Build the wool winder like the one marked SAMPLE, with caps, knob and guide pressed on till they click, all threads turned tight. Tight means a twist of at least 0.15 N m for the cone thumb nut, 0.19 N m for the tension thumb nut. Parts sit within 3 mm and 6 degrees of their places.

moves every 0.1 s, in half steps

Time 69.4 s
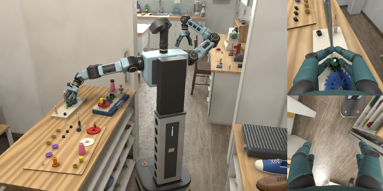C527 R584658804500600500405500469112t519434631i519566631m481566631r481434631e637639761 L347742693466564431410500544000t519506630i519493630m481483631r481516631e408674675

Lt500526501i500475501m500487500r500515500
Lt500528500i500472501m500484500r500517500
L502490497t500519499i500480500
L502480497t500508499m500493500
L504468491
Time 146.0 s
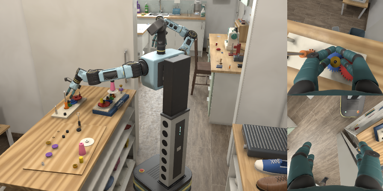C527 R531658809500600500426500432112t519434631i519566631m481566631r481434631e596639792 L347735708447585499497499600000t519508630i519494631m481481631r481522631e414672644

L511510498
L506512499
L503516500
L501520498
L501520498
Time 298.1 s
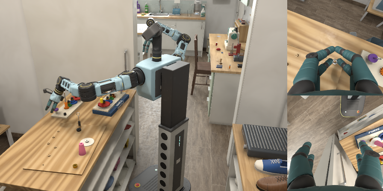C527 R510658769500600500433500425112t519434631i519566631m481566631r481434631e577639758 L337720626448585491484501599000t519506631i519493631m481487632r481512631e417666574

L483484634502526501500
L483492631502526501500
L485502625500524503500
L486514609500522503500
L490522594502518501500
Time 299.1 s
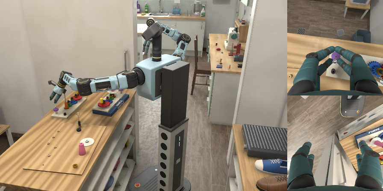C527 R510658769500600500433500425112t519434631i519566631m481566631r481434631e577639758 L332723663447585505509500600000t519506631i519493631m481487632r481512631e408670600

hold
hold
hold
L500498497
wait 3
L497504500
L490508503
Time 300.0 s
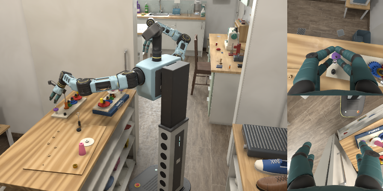C527 R510658769500600500433500425112t519434631i519566631m481566631r481434631e577639758 L331723663447585505509500600000t519506631i519493631m481487632r481512631e408670600

L488514506
L488516506
L494518505
L497518500
L500522500
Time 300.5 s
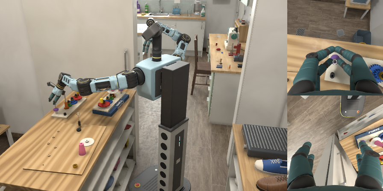C527 R510658769500600500433500425112t519434631i519566631m481566631r481434631e577639758 L329726664447585505509500600000t519506631i519493631m481487632r481512631e408671603

L501528498
L501534498
L501538498
L502536497
L504526498
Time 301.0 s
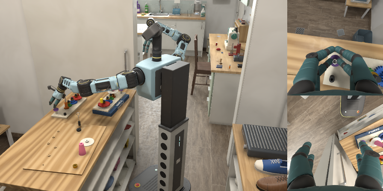C527 R510658769500600500433500425112t519434631i519566631m481566631r481434631e577639758 L329734664447585504509500600000t519506631i519493631m481487632r481512631e408674605

L503514500
hold
hold
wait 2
Lm500506498
Lt500505500i500497500m500500499r500500499
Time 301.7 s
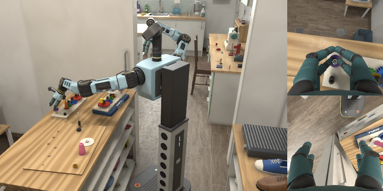C527 R510658769500600500433500425112t519434631i519566631m481566631r481434631e577639758 L329735664447585505509500600000t519506631i519493631m481487632r481512631e408675605

Lt500517501i500485501m500489500r500511500
Lt500524501i500477501m500482500r500519500
L502492497t500521500i500479500m500482500r500518500
L504482495
L507466488500496500500m500495499
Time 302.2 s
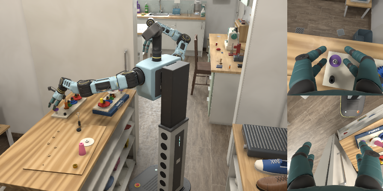C527 R510658769500600500433500425112t519434631i519566631m481566631r481434631e577639758 L329734664447585505509500600044t519531631i519470631m481469632r481530631e408674605

L513454475500492500500i500497500
L523448452500486500500
L534450431500480500500
L544462406500472500500
L551476391498466499500
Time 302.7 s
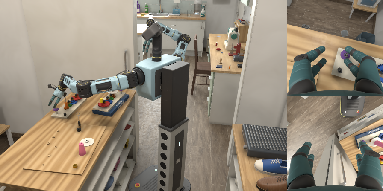C527 R510658769500600500433500425112t519434631i519566631m481566631r481434631e577639758 L335725652446584498496500600047t519532631i519468631m481469631r481532631e409670593

L555490382498464499500
L557500378498462499500
L559506377498462499500
L560506375501462498500
L561508376500462497500
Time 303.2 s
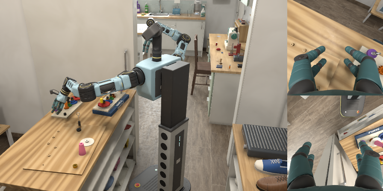C527 R510658769500600500433500425112t519434631i519566631m481566631r481434631e577639758 L347725626449584484470500595047t519532631i519468631m481469631r481532631e417667574

L561508376500462497500
L561508376498462499500
L560508375498462499500
L560508375498462499500
L561508376500462500500e560478442
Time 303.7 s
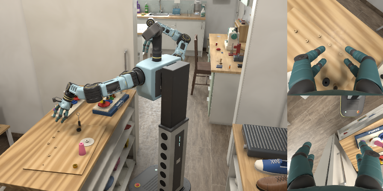C527 R510658769500600500433500425112t519434631i519566631m481566631r481434631e577639758 L359727601455585471445500584047t519532631i519468631m481469631r481532631e428662559

L561508376500460500500e566478447
L561508376501460498500
L561508376500462497500
L563508377500462497500
L562508379498462499500
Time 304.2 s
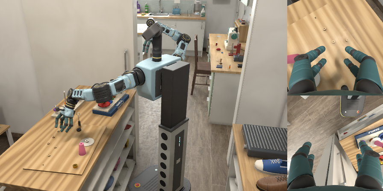C527 R510658768500600500433500425112t519434631i519566631m481566631r481434631e577639758 L372729575465585460425500566047t519532631i519468631m481469631r481532631e443656549

L562508379498462499500e570480469
L562508379498462499500
L562508379500462500500
L562508379500462500500
L562510379500462500500
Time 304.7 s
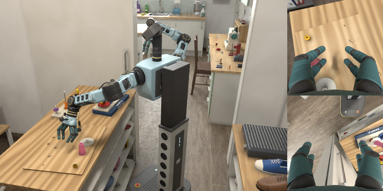C527 R510658768500600500433500425112t519434631i519566631m481566631r481434631e577639758 L385731549477585453410500543047t519532631i519468631m481469631r481532631e457652544

L561512381498464499500e549488491
L561516381498464499500e549494491
L559524387500464500500
L556532394500466500500
L548538408500470500500
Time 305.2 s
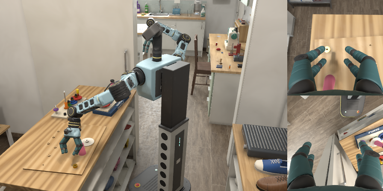C527 R510658768500600500433500425112t519434631i519566631m481566631r481434631e577639758 L397736526490585448402500519047t519532631i519468631m481469631r481532631e467650542

L540540425498476499500
L529532447498484499500
L519522464499490502500e501510498
L511512481499494502500e504510498
hold
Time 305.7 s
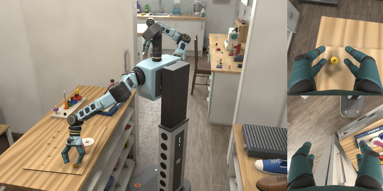C527 R510658768500600500433500425112t519434631i519566631m481566631r481434631e577639758 L402742516496585447400500508047t519532631i519468631m481469631r481532631e467651542

L504500498
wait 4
L502500501
hold
hold
L500508503t500495500i500505500m500505500r500495500
L500516503
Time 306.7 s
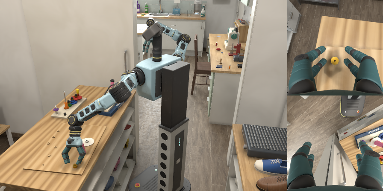C527 R510658768500600500433500425112t519434631i519566631m481566631r481434631e577639758 L402742516496585447400500508043t519530631i519470631m481470631r481530631e467652542

L500528503t500495500i500505500r500495500
L500536500t500495500i500505500m500505500r500495500
L500534500t500495500i500505500m500505500r500494500
L503524500t500495500i500505500
L503512500t500495500i500505500m500505500r500494500
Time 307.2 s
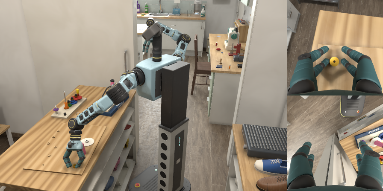C527 R510658768500600500433500425112t519434631i519566631m481566631r481434631e577639758 L402748516496585447400500508030t519523631i519476631m481476631r481523631e463654542

Lt500495500i500505500m500504500r500494500
Lt500495500i500505500m500504500r500494500
L502500501t500495500i500505500m500505500r500494500
Lt500495500i500505500m500502500r500499500
Lt500495500i500505500m500499500
